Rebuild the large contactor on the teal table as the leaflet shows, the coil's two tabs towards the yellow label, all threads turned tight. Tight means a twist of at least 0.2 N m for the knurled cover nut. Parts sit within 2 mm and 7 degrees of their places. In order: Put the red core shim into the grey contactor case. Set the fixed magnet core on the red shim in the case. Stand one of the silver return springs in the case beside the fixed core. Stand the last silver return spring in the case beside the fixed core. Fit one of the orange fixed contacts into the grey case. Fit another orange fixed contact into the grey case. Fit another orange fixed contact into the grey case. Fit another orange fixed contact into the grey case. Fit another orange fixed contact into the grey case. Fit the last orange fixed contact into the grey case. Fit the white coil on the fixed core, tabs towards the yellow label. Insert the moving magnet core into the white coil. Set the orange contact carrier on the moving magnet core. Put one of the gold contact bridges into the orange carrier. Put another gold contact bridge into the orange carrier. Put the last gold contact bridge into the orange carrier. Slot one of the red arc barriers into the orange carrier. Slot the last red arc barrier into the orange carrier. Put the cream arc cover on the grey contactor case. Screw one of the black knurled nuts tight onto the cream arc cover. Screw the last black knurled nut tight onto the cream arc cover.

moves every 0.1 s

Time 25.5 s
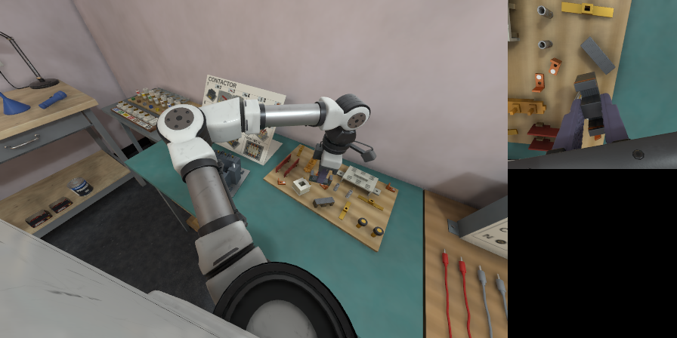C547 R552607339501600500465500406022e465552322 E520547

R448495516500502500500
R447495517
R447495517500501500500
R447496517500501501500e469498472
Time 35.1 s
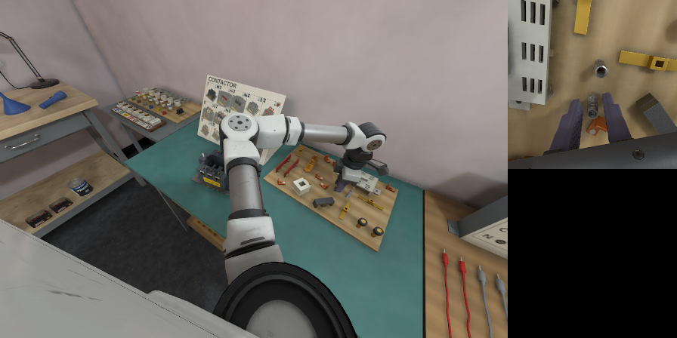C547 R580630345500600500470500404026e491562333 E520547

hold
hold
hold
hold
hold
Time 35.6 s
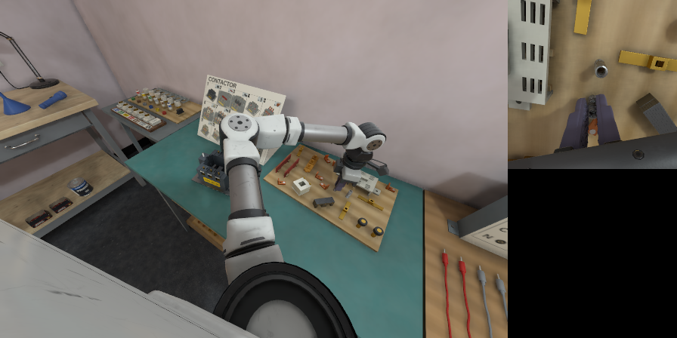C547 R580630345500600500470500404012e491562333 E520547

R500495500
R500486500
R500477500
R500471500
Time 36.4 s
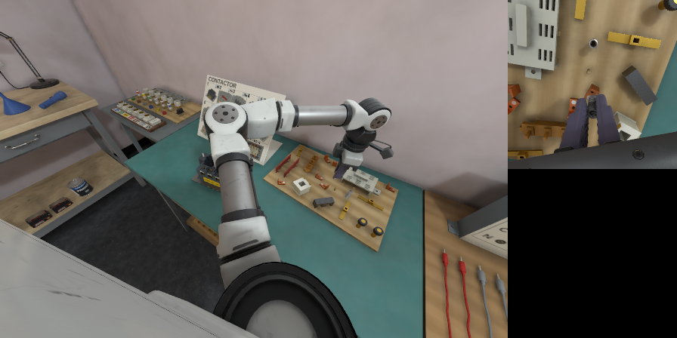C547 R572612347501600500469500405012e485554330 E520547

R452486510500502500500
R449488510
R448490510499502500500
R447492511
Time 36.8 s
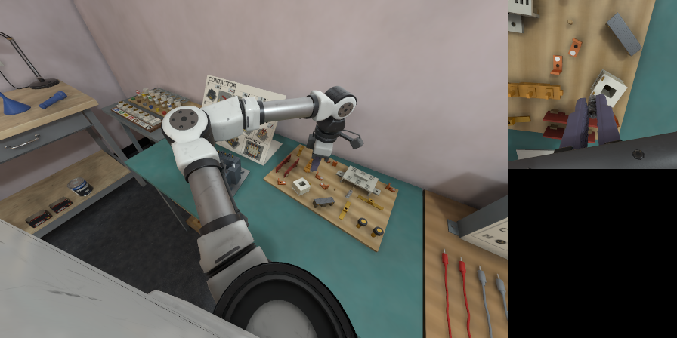C547 R550607351501600500467500406012e467553323 E520547

R446493511500502501500
R446494511
R447494511500501501500
R447495511500501500500
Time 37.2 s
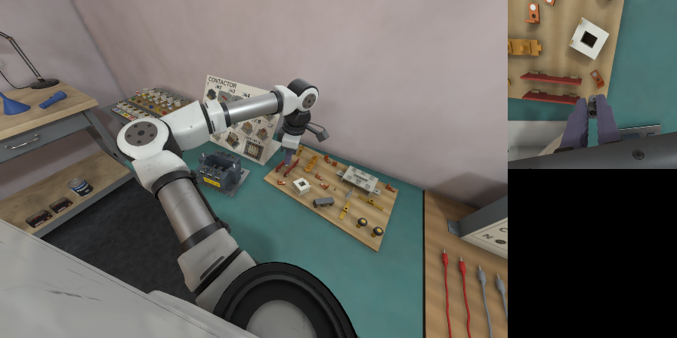C547 R527604356501600500465500406012e451554313 E520547

R446496511500502500500e471507476
R446496511e473508476
R446496511500502501500
R446497511
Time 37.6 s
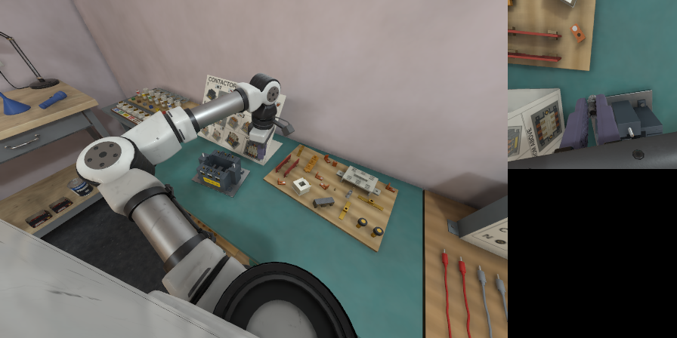C547 R504603361501600500462500407012e439557302 E520547

R446498511500501500500
R446498511500501500500
R446498511500502501500
R446499511500502501500
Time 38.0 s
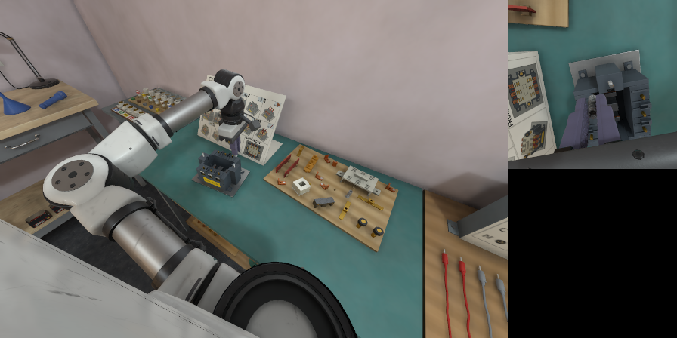C547 R481602366501600500460500408012e431559293 E520547

R449500511
R452501510500501500500
R458503508500502501500
R465505507
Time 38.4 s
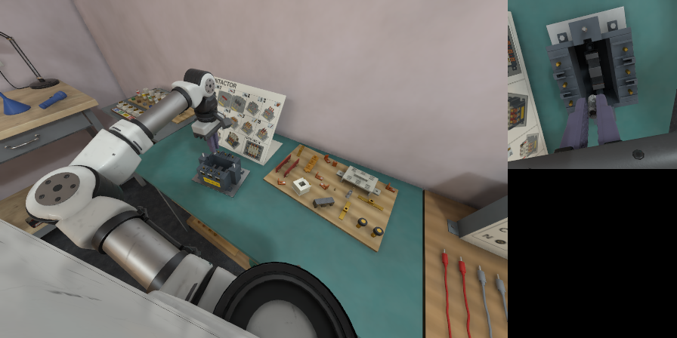C547 R462603370501600500458500409012e428561288 E520547

R475509505500501500500
R486515503500501500500
R495521501
R499525500
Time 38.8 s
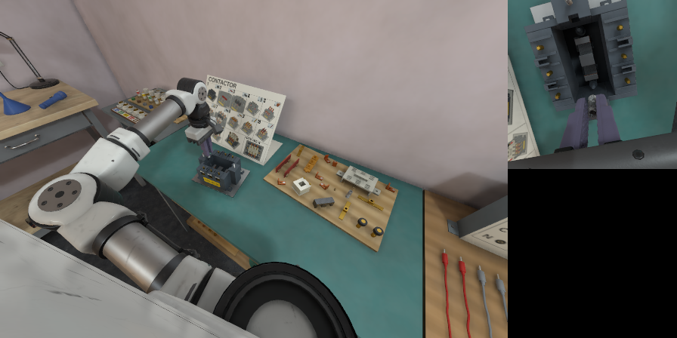C547 R456610371501600500458500409012e426564287 E520547

R500524500
R500518500
R500511500
hold
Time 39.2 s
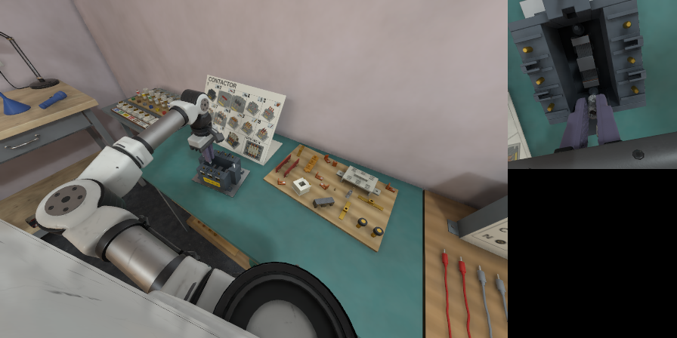C547 R456617371501600500458500409012e426568287 E520547

R500501500
hold
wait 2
R500502499
R500503499
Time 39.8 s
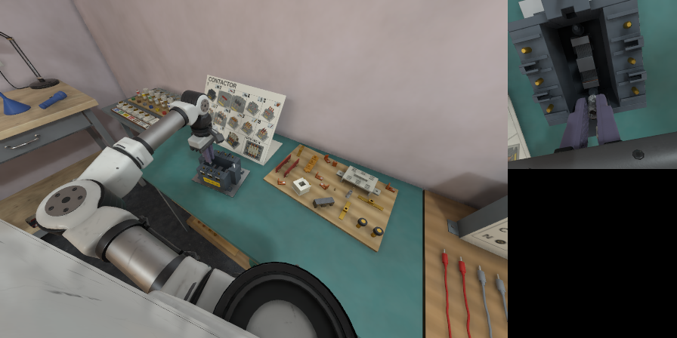C547 R456617371501600500458500409012e426568287 E520547

R500503499
hold
R500502500
R500503500
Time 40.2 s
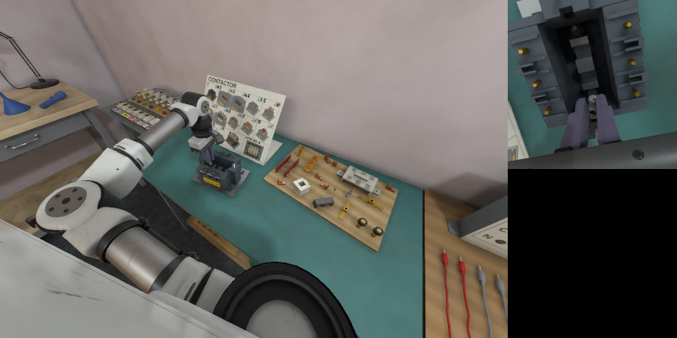C547 R456618371501600500458500409012e425569286 E520547

R501505500
R501505500
R500505500
R500505500
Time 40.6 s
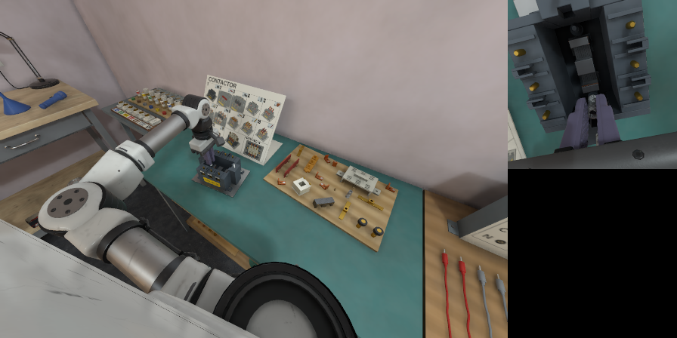C547 R456620371501600500458500409012e425570286 E520547

R500505500
R500505500
R500504500
R500502500
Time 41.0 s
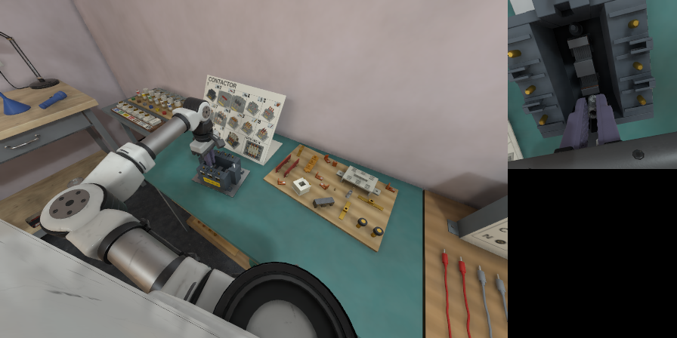C547 R456622371501600500458500409012e425571286 E520547

hold
hold
R500501500500500500514
hold
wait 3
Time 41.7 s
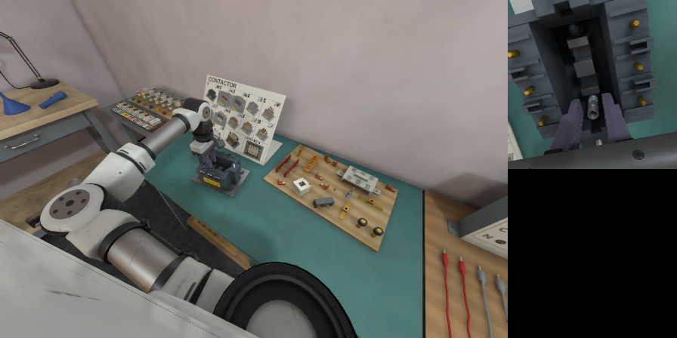C547 R456623371501600500458500409026e425571286 E520547

hold
R500495500
R500486500
R500477500
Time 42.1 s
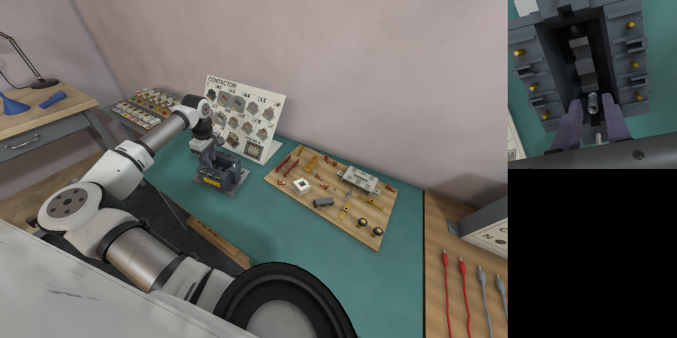C547 R457619371501600500458500409026e425569286 E520547

R500472501
R503474500
R509480498
R521487495500499500500
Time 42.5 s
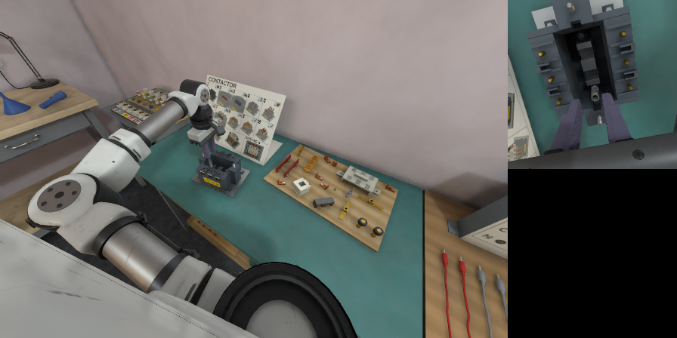C547 R459609370501600500458500409026e426564287 E520547

R533492492500498500500
R543495489
R550498487500499500500
R553499487500498500500
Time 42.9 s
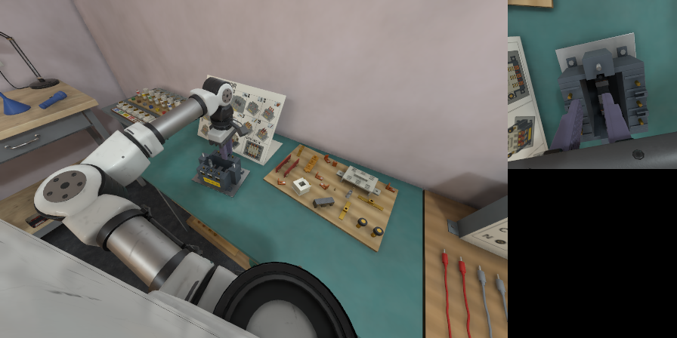C547 R478607365500600500460500408026e428562290 E520547

R554500487
R555501487500499499500
R555502487500499499500
R554502487499498499500
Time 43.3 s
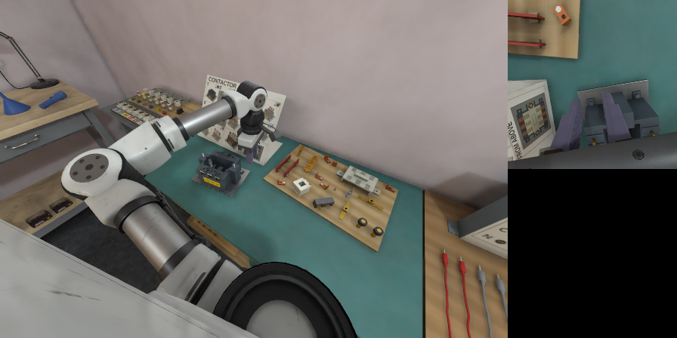C547 R501607360500600500462500408026e434560297 E520547

R554502486
R554502486500499500500
R553503487500498500500
R553504487
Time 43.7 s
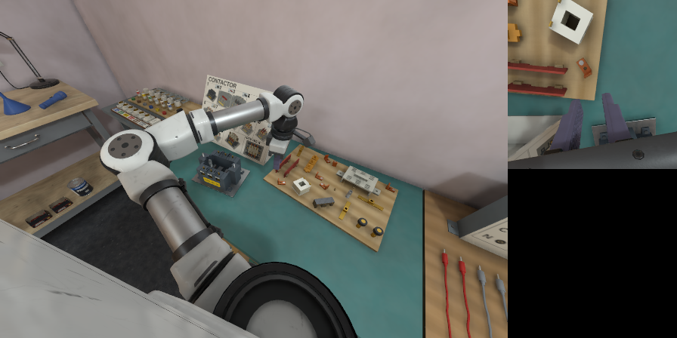C547 R524609354500600500465500406026e444557308 E520547

R554504487500499499500
R554504487500499499500
R554505487500498500500
R553506487
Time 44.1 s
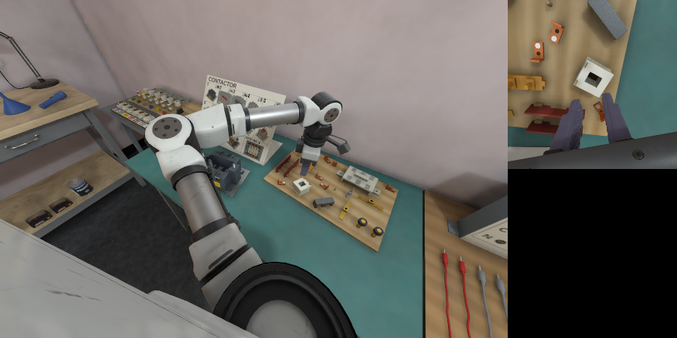C547 R547611348500600500467500406026e459555319 E520547

R553506487500499500500
R553507487500498499500
R553508487
R551510488
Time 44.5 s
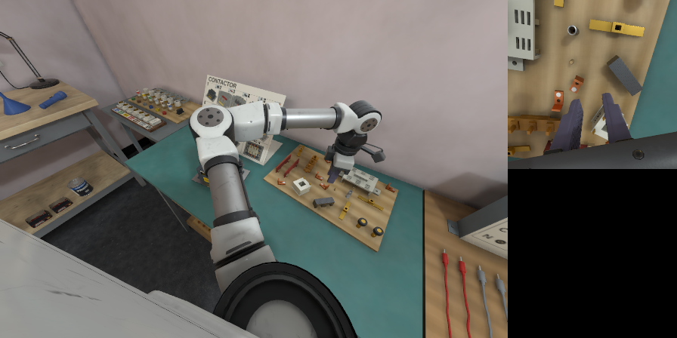C547 R570614342500600499468499405026e478555328 E520547

R547511488500499500500
R539512490500498500500
R531513493
R522514495501499499500
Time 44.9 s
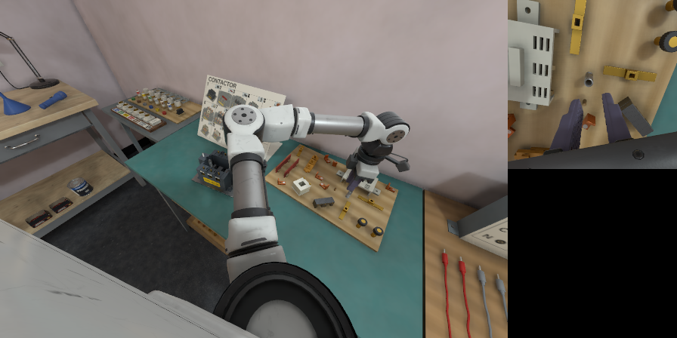C547 R585619338500600499470499405026e494557332 E520547

R513514497
R505510499
R502504499
hold
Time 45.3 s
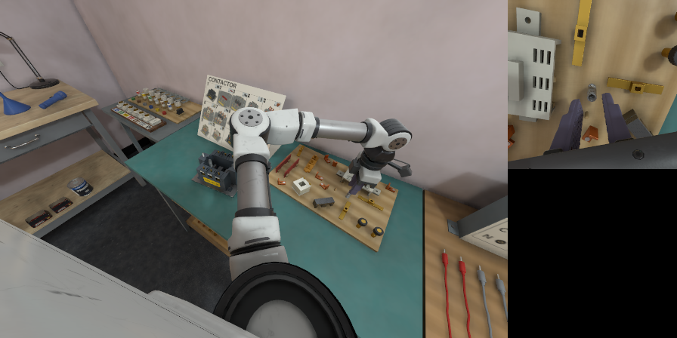C547 R588623338500600500471500404026e497559333 E520547

R500500500
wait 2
R499505500
R498510500499499501500
R499513501
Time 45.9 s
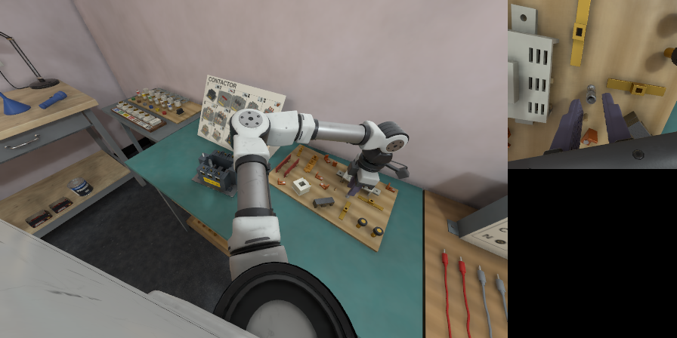C547 R587625338500600499472499404026e497560333 E520547

R500513501500500500500
R500511500
R499508500
R500504500
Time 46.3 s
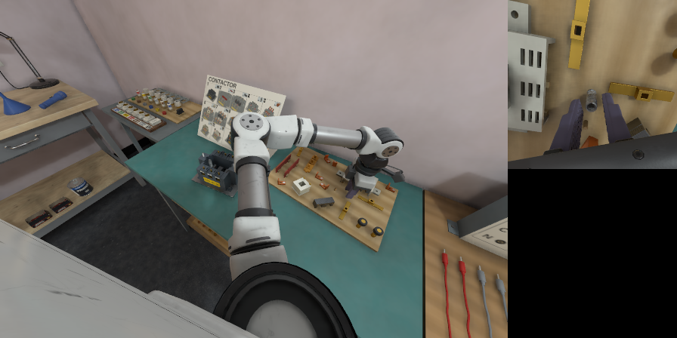C547 R587630338500600499471499404026e497562333 E520547

hold
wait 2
R500500500500500500482
hold
hold
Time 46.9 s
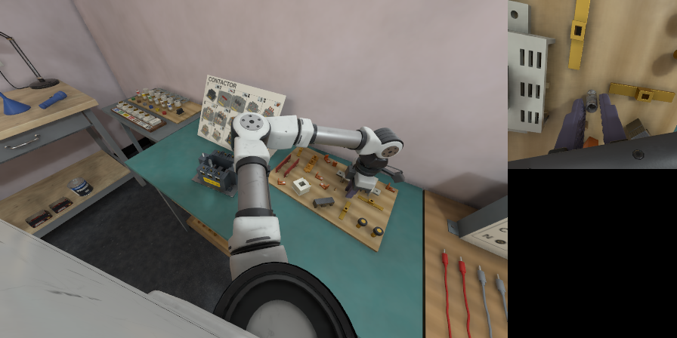C547 R587630338500600499471499404013e497562333 E520547

hold
hold
hold
R500495500500500500496
R500487500
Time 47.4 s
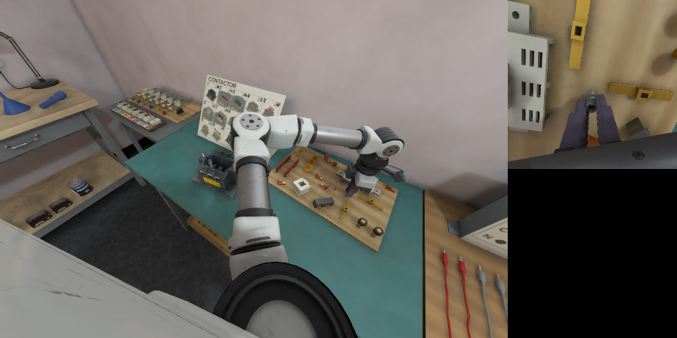C547 R587628338500600499471499404012e497562333 E520547

R500477500
R500471500
R494470502
R485474504500501500500
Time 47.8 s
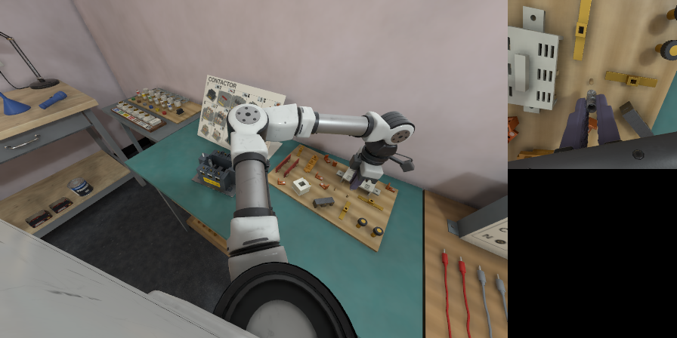C547 R586618338500600499471500404012e496557332 E520547

R473478506
R461481508500502500500e463496492
R452484510
R448488510499502500500
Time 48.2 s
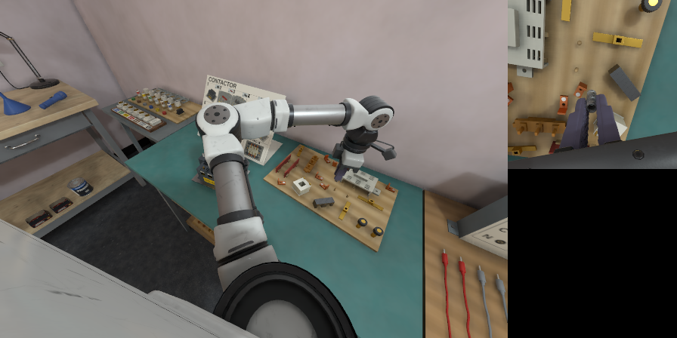C547 R568609342501600500469500405012e481554329 E520547

R447490511499502501500
R447492511500502501500
R447493511
R447493511500502500500
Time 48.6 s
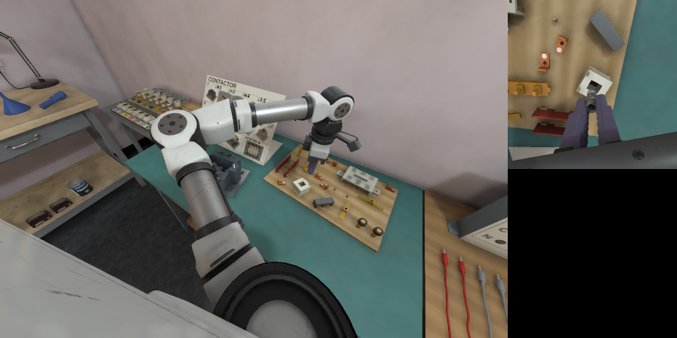C547 R546605347500600500466500406012e462554320 E520547

R446494511
R447495511500502500500
R447496511500502501500
R446496512500502501500
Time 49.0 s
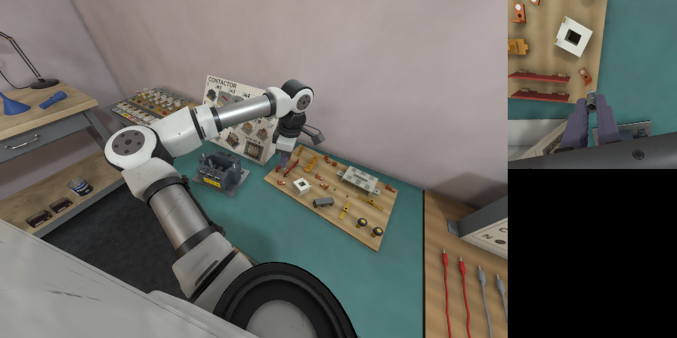C547 R523603352501600500463500407012e446556309 E520547

R446497512
R446498511500501500500
R447498511500502500500
R446498511
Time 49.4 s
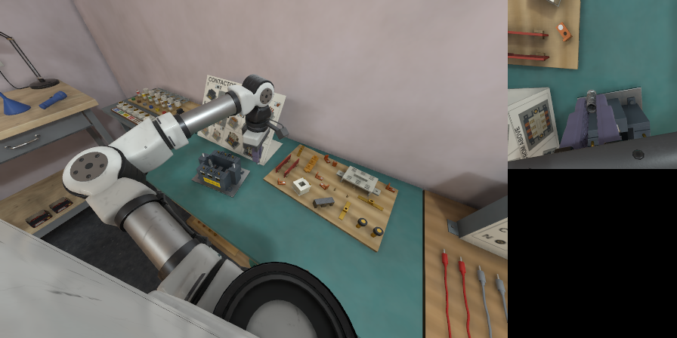C547 R500602357501600500461500408012e435559298 E520547

R448499511500502501500
R452501510
R458503509500502501500
R465504508
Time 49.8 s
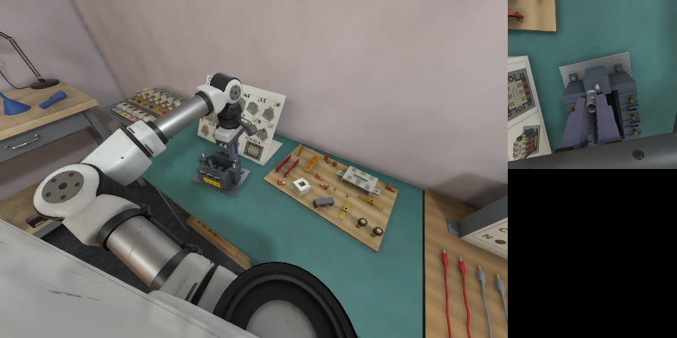C547 R480603361501600500458500409012e429561290 E520547

R475509506500501500500
R486516503
R495522501
R499525500501501500500
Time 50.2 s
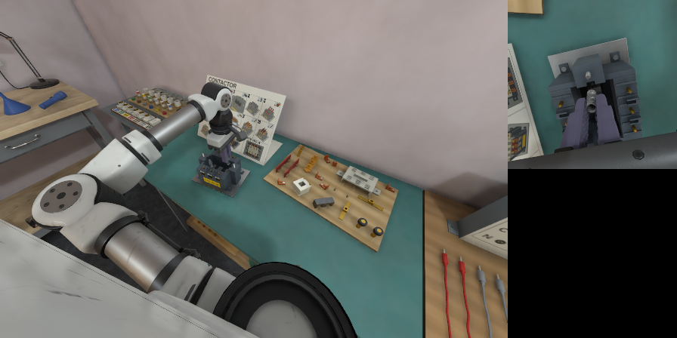C547 R475609362501600500458500409012e426565287 E520547

R500524500
R500518499
R500511500
hold
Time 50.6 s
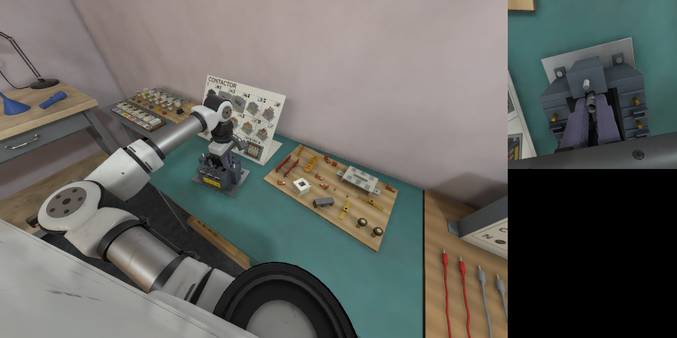C547 R475617362501600500457501410012e426569287 E520547

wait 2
R500500499
R500501499499500501500
R499502499
R500503500
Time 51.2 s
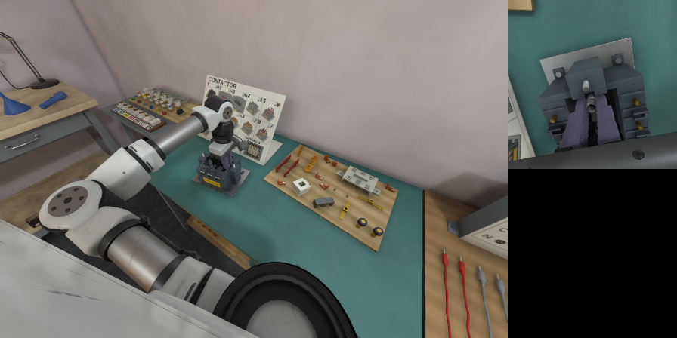C547 R475617362500600499457499410012e426569287 E520547

R500503500
R500502500
R500502500
R500504500
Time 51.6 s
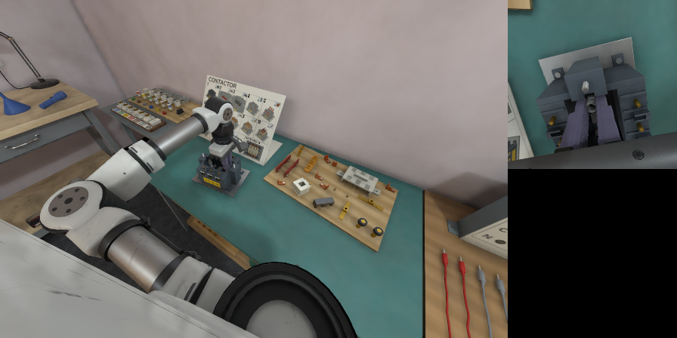C547 R475618362500600499457500410012e426569287 E520547

R500505500
R500505499
R500505499
R500505500
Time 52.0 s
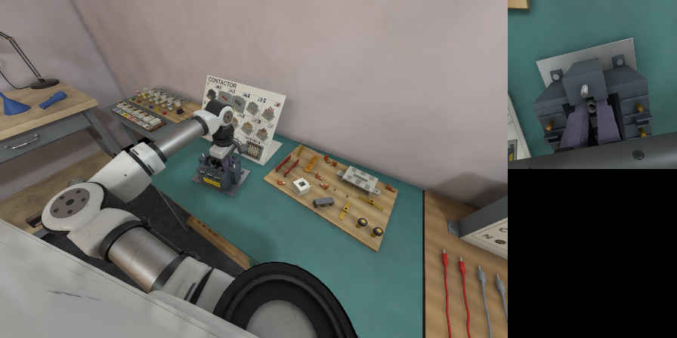C547 R475621362500600500457500410012e425571287 E520547

R500505500
R500504500
hold
R500501500
